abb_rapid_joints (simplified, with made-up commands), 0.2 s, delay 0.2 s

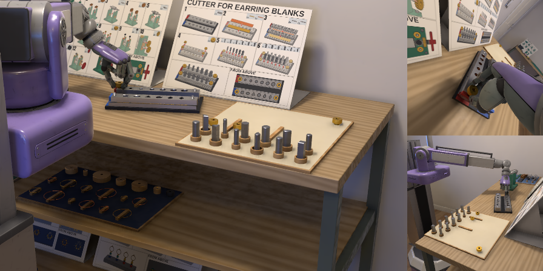R joints -28 81 186 -38 -88 102, 687 206 51, 2 -2 -100, 34 -94 3, 16, tips 10 32 121, 24 64 123, 7 62 122, -8 29 65, -16 31 57. Torso joints 702. Base. Camera -864 -854 626, 83 42 -37, 45 -89 1
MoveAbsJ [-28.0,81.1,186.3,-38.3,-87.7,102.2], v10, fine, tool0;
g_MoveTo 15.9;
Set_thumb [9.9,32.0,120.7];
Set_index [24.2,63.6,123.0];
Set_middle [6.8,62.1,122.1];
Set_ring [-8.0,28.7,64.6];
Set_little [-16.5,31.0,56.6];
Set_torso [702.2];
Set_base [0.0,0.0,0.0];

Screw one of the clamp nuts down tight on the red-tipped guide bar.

MoveAbsJ [-25.6,82.0,268.4,-26.7,-110.8,134.9], v1500, fine, tool0;
g_MoveTo 0.6;
Set_thumb [20.0,56.9,110.7];
Set_index [21.2,46.6,118.0];
Set_middle [5.5,49.7,116.5];
Set_ring [-8.2,28.6,63.0];
Set_little [-15.7,31.1,57.5];
Set_base [0.2,0.1,0.0];
